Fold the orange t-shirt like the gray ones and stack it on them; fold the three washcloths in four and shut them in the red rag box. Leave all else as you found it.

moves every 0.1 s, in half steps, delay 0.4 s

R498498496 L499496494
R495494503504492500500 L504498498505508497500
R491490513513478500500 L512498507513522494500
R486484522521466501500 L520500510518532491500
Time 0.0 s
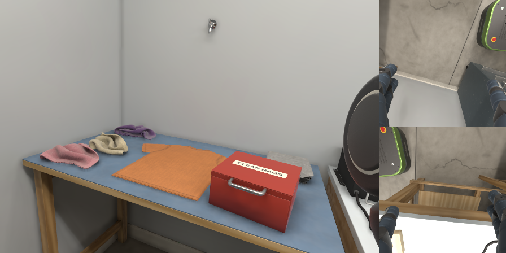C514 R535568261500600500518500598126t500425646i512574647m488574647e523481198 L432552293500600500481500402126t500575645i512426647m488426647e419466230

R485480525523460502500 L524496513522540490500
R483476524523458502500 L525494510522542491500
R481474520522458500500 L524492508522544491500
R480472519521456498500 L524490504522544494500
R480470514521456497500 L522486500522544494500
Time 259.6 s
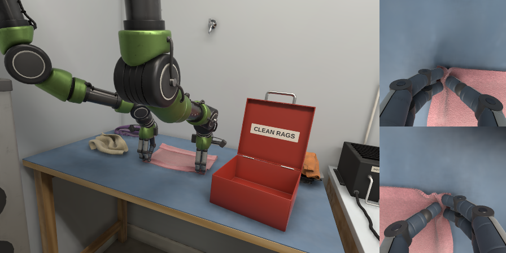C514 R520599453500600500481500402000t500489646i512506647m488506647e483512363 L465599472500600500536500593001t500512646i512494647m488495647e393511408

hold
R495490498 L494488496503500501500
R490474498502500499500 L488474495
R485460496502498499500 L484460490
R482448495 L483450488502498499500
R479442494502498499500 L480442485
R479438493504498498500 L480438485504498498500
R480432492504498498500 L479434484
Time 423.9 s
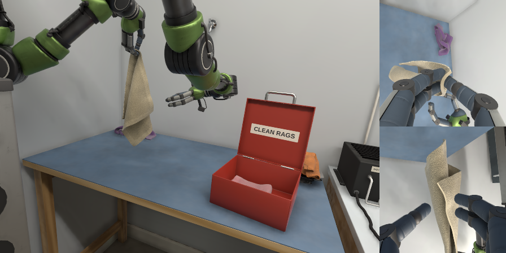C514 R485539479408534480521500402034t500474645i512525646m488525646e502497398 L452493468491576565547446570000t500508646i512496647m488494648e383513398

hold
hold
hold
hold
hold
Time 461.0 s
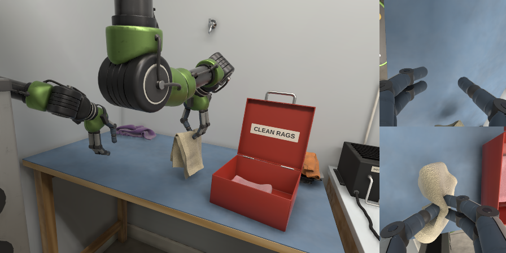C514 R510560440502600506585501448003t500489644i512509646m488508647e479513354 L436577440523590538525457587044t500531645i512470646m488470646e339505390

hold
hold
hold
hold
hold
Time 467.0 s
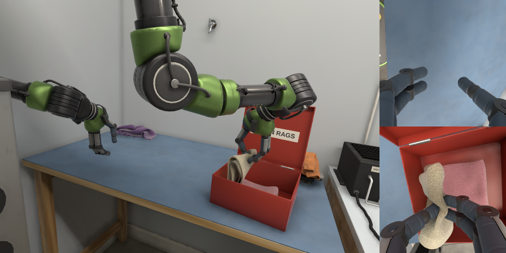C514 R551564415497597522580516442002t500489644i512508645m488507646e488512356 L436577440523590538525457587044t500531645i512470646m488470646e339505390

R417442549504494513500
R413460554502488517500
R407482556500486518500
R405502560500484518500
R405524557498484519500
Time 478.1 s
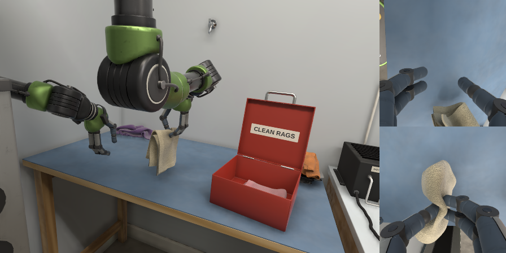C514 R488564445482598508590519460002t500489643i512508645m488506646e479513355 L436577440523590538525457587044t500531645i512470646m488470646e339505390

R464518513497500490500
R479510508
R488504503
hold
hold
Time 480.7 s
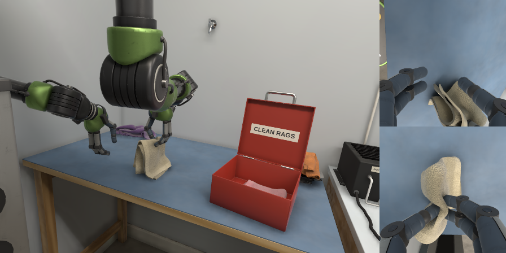C514 R478574449490599504591511460001t500489643i512508645m488506646e478513356 L436577440523590538525457587044t500531645i512470646m488470646e339505390

R531532485
R522524490498500496500
hold
hold
hold
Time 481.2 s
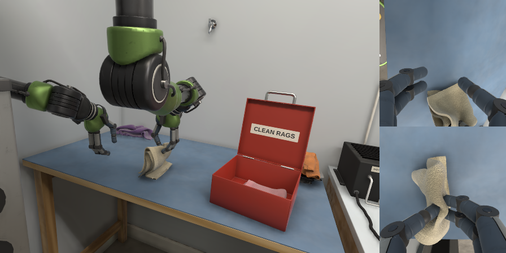C514 R485579446491600504591510460001t500489643i512508645m488506646e479513356 L436577440523590538525457587044t500531645i512470646m488470646e339505390

hold
R488498503499500498500
R477498507498500496500
R468502511497500493500
R464506513496500491500
R467512514497500490500
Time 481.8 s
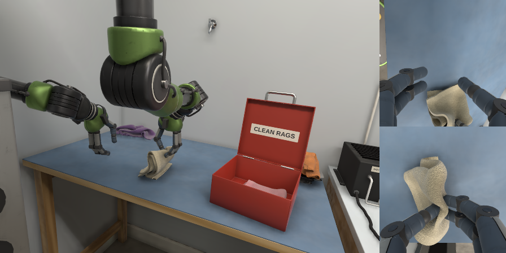C514 R486581445492600503591509460001t500489643i512508645m488506646e479513356 L436577440523590538525457587044t500531645i512470646m488470646e339505390

R472518511498498492500
R481524507497500495500
R487528502497500495500
R493532499
R496532497
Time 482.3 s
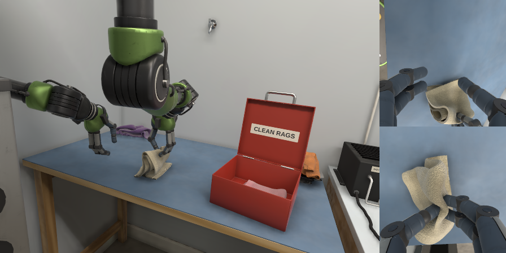C514 R480583448498600501592502460001t500489643i512508645m488506646e479513357 L436577440523590538525457587044t500531645i512470646m488470646e339505390

R499524498
hold
hold
hold
hold
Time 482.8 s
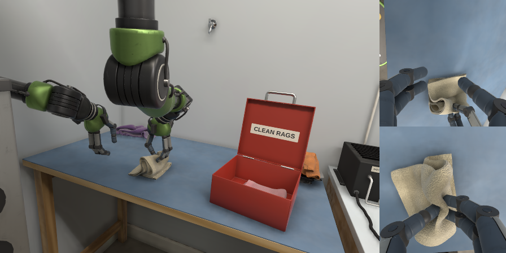C514 R478589448500600500592500460001t500489643i512509645m488506646e479513359 L436577440523590538525457587044t500531645i512470646m488470646e339505390

R499500498t500517491i500486493m500485492
Rt500505497i500498498m500499497
Rt500489502i500512501m500514500
Rt500484502i500517501m500519500
Rt500482503i500517501m500519501
R500498500t500490502i500510501m500511501
R500492500t500497500i500504500m500504500
R501484497i500500501
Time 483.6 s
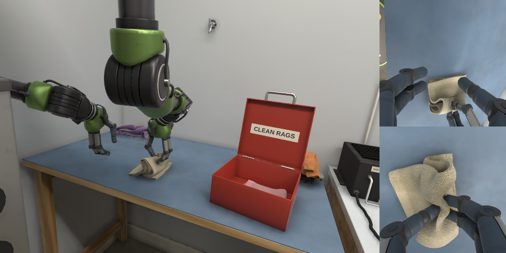C514 R478590448500600500592500460011t500485644i512514646m488513646e479513359 L436577440523590538525457587044t500531645i512470646m488470646e339505390

R503468496t500501500i500499500m500499500
R508454494
R515440490
R526432485
R540432478
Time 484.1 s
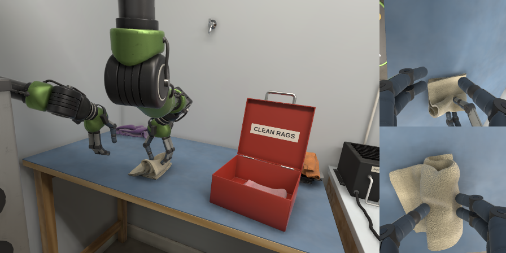C514 R479589448500600500592500460037t500473645i512527647m488527646e479513359 L436577440523590538525457587044t500531645i512470646m488470646e339505390

R556438473
R567452469
R569468469
R552482475
hold
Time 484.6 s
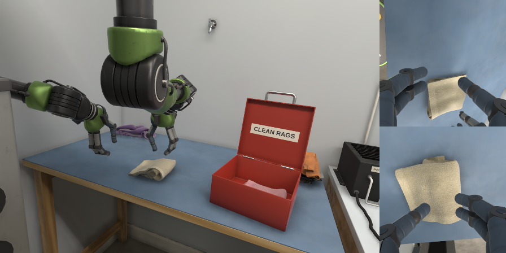C514 R483577446500600500592500460036t500473646i512526647m488526647e478513356 L436577440523590538525457587044t500531645i512470646m488470646e339505390

hold
R503498496
hold
hold
R503498496 L514500506496500502500t500499500i500501500m500501500
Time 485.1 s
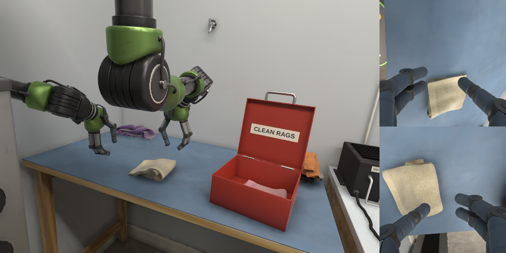C514 R494571442500600500592500460036t500473646i512526647m488526647e479513354 L436577440523590538525457587044t500531645i512470646m488470646e339505390

R505498496 L528500516492500506500t500494499i500505500m500505500
R509498496 L544502526486500509500t500498500i500501500m500501500
R513498494 L551506531483500511500t500493498i500505499m500505499
R514496493 L557510535481500511500t500501500i500500501m500499500
R516496492 L562516536479500512500t500502501
R516496492 L562520536477500513500i500498501
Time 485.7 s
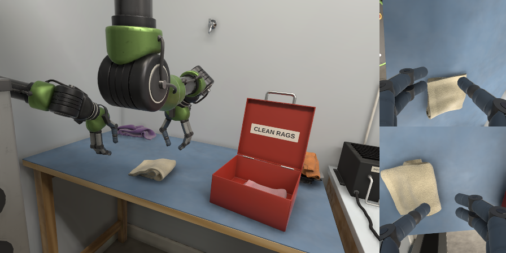C514 R494571441500600500592500460036t500473646i512526647m488526647e479513354 L438577442521591536526460588039t500528645i512472646m488472646e343507389

R516496492 L564524536476500514500
R516496492 L563528534476500514500
R517494489 L562534532474500515500
R517494489 L559542529476500514500
R515496490 L552548526476500514500
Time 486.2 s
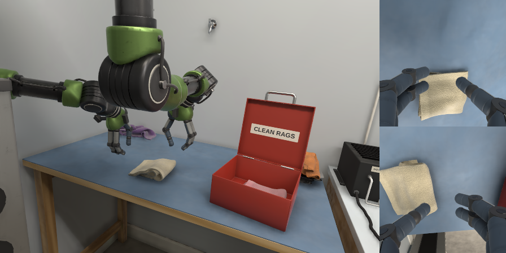C514 R498571440500600500592500460036t500473646i512526647m488526647e479513354 L450580448513597522528475593040t500529646i512472647m488472646e361511390

R514496493 L539552517481498511500
R513496494 L524552508486498507500
R513496494 L512552501
R508496494 L504546498496500502500
L501532497
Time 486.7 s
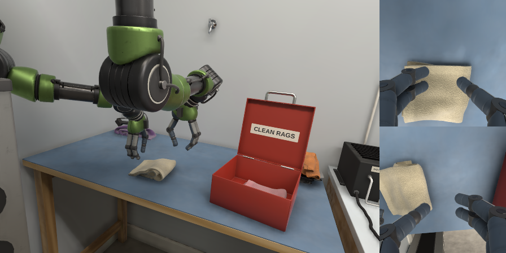C514 R501570439500600500592500460036t500473646i512526647m488526647e479513354 L462589454503600505530494595040t500529646i512472647m488472646e381513399

R501498497
hold
Lm500500501
hold
hold
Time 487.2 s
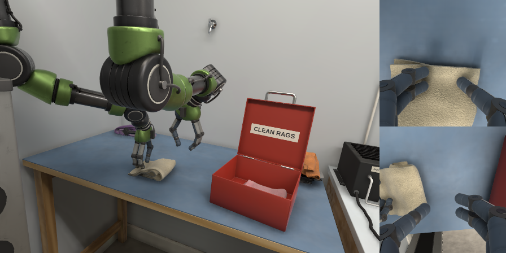C514 R503570438500600500592500460036t500473646i512526647m488526647e479513355 L464598455500600500529500596040t500529646i512472647m488472646e386512401

Li500500499
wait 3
Lt500494500i500504501m500505500
hold
Lm500506500
Lt500494500i500505500m500505500
Lt500494500i500506500m500505500
Lt500494500m500506500
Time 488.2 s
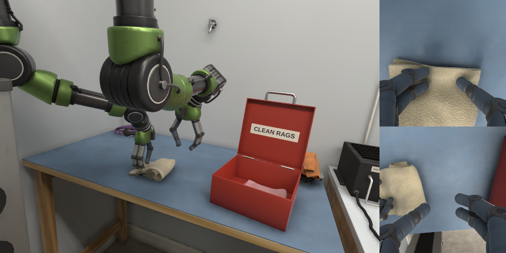C514 R503570438500600500592500460036t500473646i512526647m488526647e479513355 L464598455500600500529500596035t500526646i512474647m488474647e387512401

Lt500494500i500505500m500506500
R497498499 Lt500494500i500506500m500506500
Lt500494500i500506500m500506500
Lt500494500i500506500m500506500
Lt500494500i500506500m500506500
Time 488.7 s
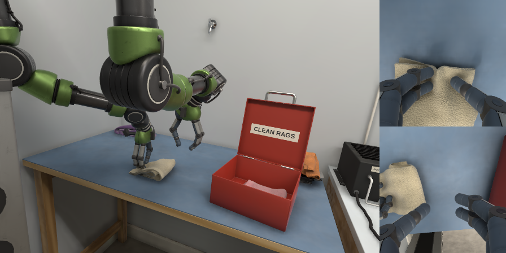C514 R503570438500600500592500460036t500473646i512526647m488526647e479513355 L464598455500600500529500596021t500519646i512480647m488480647e387512401

Lt500493499i500506499m500506499
Lt500493499i500506499m500507499
Lt500498499i500507499m500507499
Lm500502499
Li500507499m500502499
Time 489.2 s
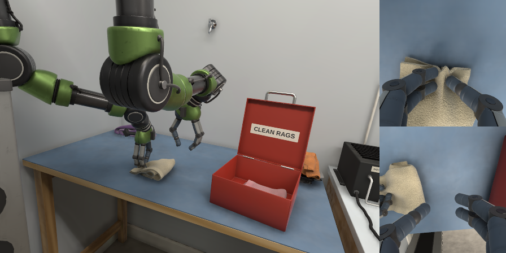C514 R503570438500600500592500460036t500473646i512526647m488526647e479513355 L464598455500600500529500596009t500512646i512486647m488486648e387512401

Li500507499
Li500502499
Lt500488495i500509496m500509497
Lt500479490i500516492m500516493
Lt500473485i500521489m500522490
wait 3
L496490500
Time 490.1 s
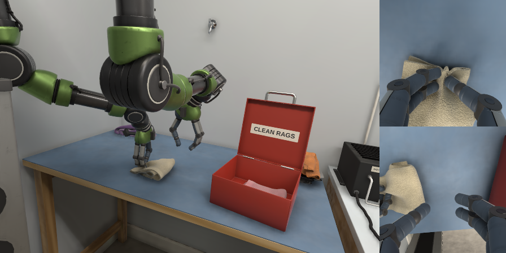C514 R503570438500600500592500460036t500473646i512526647m488526647e479513355 L464598455500600500529500596003t500510645i512491647m488489647e387512401

L494474501
L488456503498500496500
L480438505497500493500
L468428507495500489500
L458422509497500488500
L444426514497500490500
L435436518497500493500
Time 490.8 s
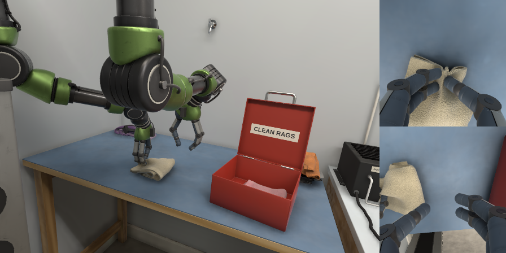C514 R503570438500600500592500460036t500473646i512526647m488526647e479513355 L463593455501600500529500596003t500510645i512491646m488489647e383513400

L426452521
L417470522
L412490525
L410510526
L412528525503500501500
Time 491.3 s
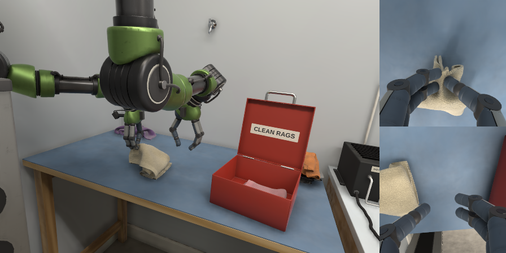C514 R503570438500600500592500460036t500473646i512526647m488526647e479513355 L452579458508600497529501596003t500510645i512491646m488489647e373513394

L417542522504500503500
L423554520503500505500
L431560518503500505500
L441562515503500505500
L451558513503500507500
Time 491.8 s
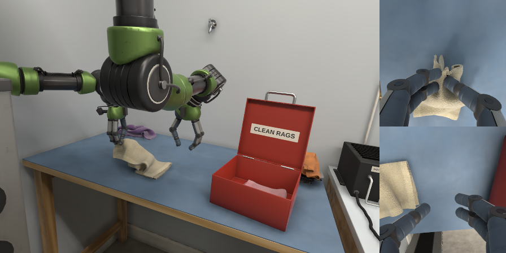C514 R503569438500600500592500460036t500473646i512526647m488526647e479513355 L435581464508600497529501596003t500510645i512491646m488489647e367512386

L461552510
L469542509505500506500
L478532504
L483522502503500505500
hold
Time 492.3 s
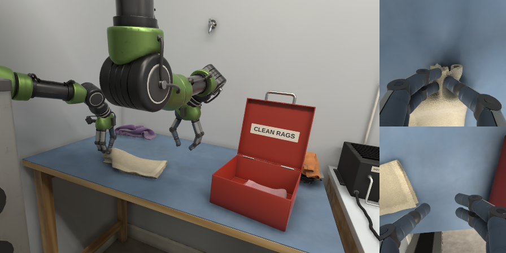C514 R503570438500600500592500460036t500473646i512526647m488526647e479513355 L424593467504600498529501596003t500510645i512491646m488489647e368512384

L493508499502500504500
Lt500476486
hold
hold
hold
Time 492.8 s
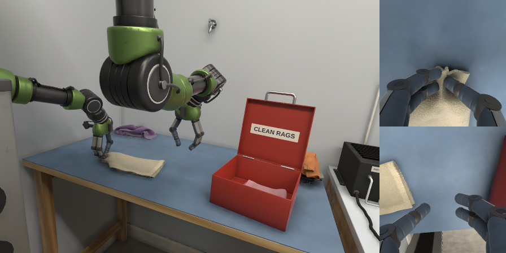C514 R503570438500600500592500460036t500473646i512526647m488526647e479513355 L421597468501600500530500596003t500510645i512491646m488489647e368512385

L498492496
L500478496
L501462493
L504450489
L508442485
L511438481
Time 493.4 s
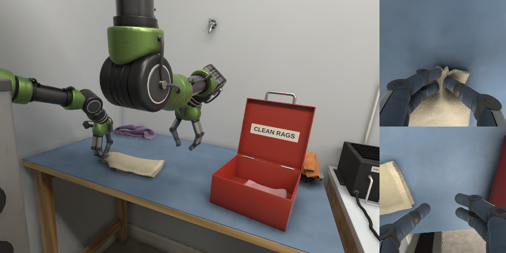C514 R503570438500600500592500460036t500473646i512526647m488526647e479513355 L420596468500600501530499595003t500510645i512491646m488489646e368512384

L513442480
L512448483
L509464487
hold
hold
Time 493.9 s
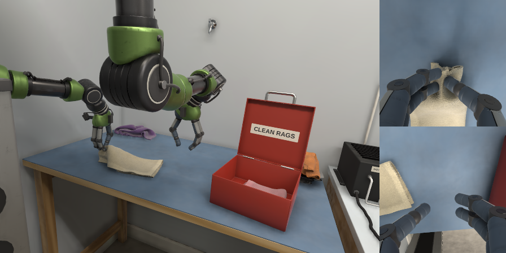C514 R503569438500600500592500460036t500473646i512526647m488526647e479513355 L422586466500600501530499596003t500510645i512491646m488489647e365511381

hold
hold
hold
hold
hold
